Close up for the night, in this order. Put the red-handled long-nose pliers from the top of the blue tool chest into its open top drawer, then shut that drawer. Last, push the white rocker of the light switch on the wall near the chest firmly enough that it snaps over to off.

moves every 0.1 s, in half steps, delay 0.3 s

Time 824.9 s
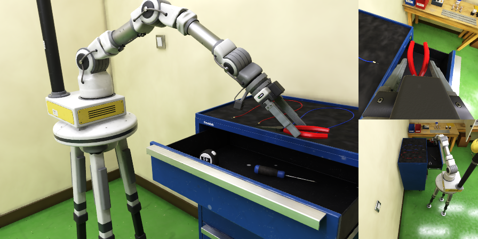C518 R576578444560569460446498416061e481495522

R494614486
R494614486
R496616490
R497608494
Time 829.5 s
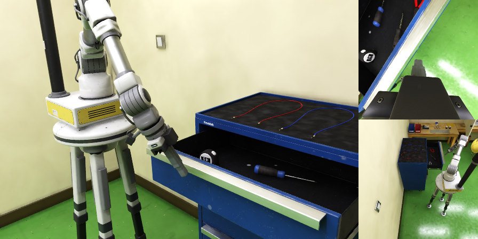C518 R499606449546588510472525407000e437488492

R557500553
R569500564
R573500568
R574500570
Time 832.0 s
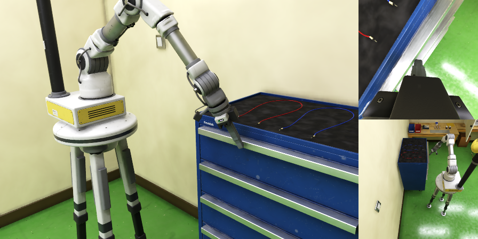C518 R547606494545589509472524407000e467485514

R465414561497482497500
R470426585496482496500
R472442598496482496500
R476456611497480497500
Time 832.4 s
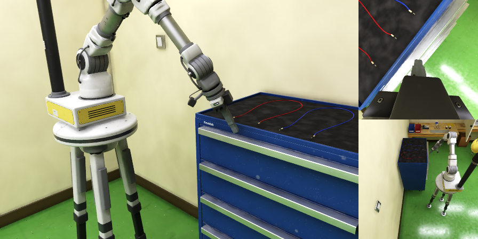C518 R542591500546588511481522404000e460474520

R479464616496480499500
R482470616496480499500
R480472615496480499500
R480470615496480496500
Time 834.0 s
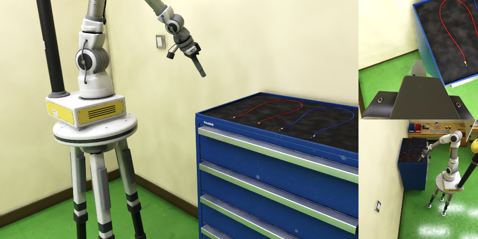C518 R523561589545586524534508406000e432448562

R468474614494480497500
R466474612496480499500
R466474615497482497500
R463474615499482496500
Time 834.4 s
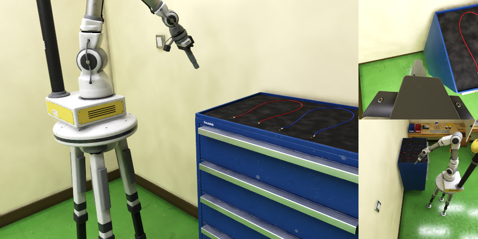C518 R517555612543586526546504411000e428447567

R462474614501484496500
R463476612506486494500
R462476614507488493500
R459474614508488494500
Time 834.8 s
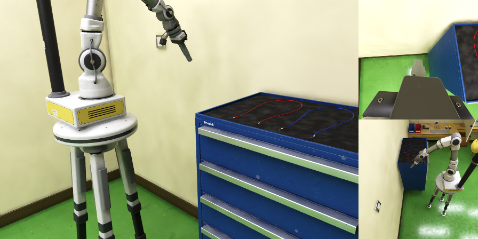C518 R510550635541586529557500418000e427448572

R458474612508488494500
R458474612510488493500
R456474614508488491500
R455476612510488493500
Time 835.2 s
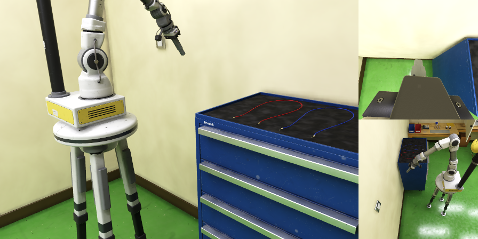C518 R502545658542583536564501423000e429449577

R456476611508488494500
R455476609508488494500
R453476611508488491500
R450478608508488491500
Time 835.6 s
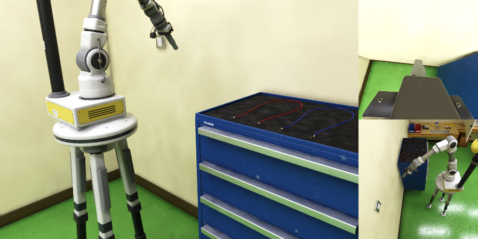C518 R493539681543579544570502429000e431450585

R450478608510488493500
R449476610508488494500
R449476610510488493500e505528558
R448478608508488491500
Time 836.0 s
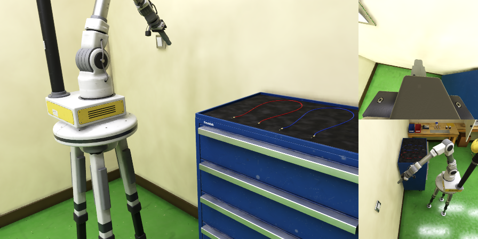C518 R484535703543574552576501435000e432454595

R446478607510488493500
R443478607508488494500
R448478603508488494500
R452480595507488493500
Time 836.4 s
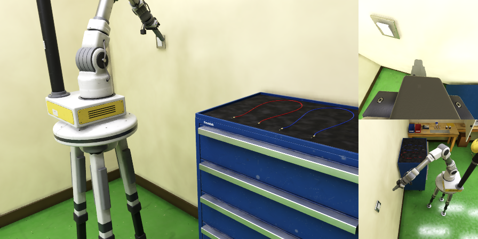C518 R473530725541569559581501442000e433460607

R460484578507490493500
R470486557507492496500
R481492537
R492496520
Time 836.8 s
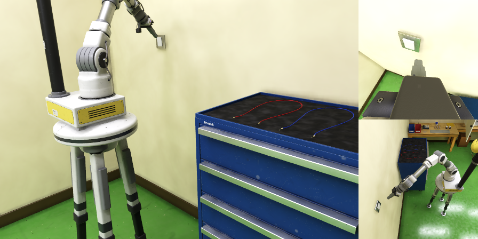C518 R463526746539564566586500449000e431468620

R496498510501498499500
hold
hold
R500498500
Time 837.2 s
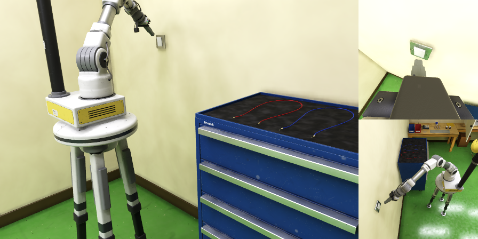C518 R458524755538562569588500452000e430473626

hold
hold
hold
R506512508
R512522520500502500500
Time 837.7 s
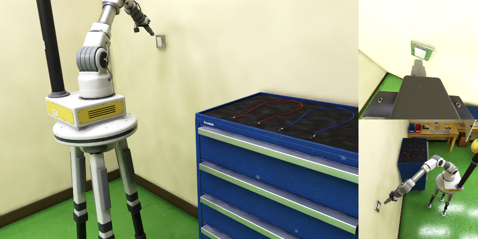C518 R458524755538561569588500452000e430473626

R522536532
R525540538
R527534535
R523522531
R519510521
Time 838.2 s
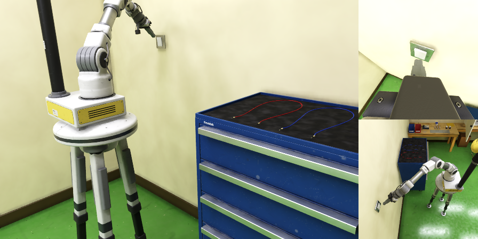C518 R460528759538561569587500452000e431478630

R514504514
R511500511
R510500510
R507500507
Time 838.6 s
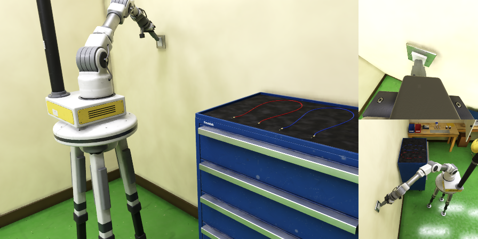C518 R465533765538561569587500452000e433486636

R504500504500500500500
R494500494
R483496483
R468488466
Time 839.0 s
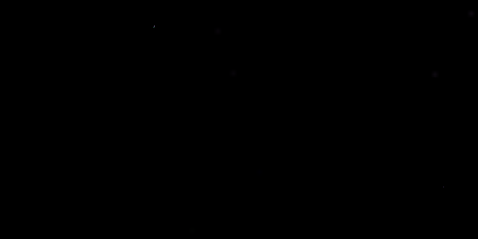C518 R466533766538562569587500451000e434489638

R460478452500500500540
R458464443500500500540
R462454438500500500540e485434441
R468452444500500500540
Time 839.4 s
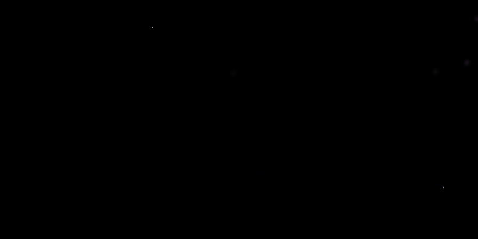C518 R463532763538562569587500451000e432483634

R474460452499500501540
R480470466499500501533
R487480476
R494490489
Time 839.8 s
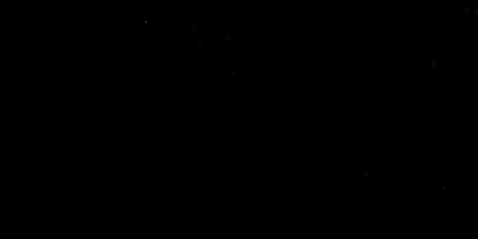C518 R456524751539561569587500451047e428470623

hold
hold
hold
hold
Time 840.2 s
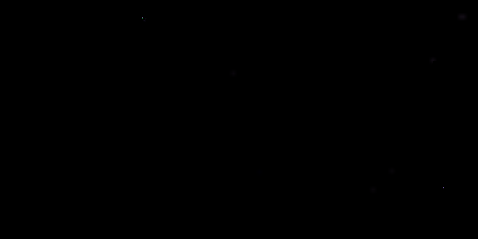C518 R453519746538561569587500452080e427465618

hold
hold
hold
hold
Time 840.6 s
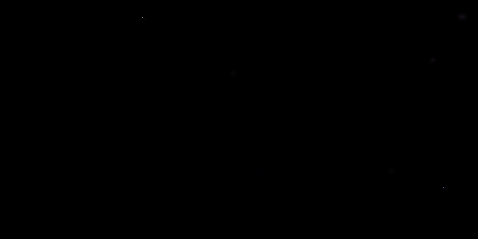C518 R452519746538562569587500452080e427465618

hold
hold
hold
hold
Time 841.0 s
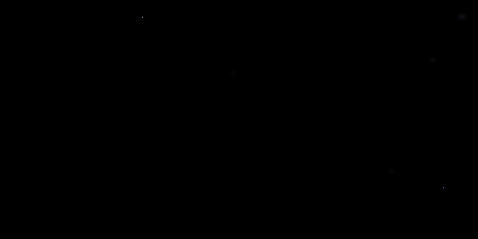C518 R453519746538562569587500451080e427465618

done
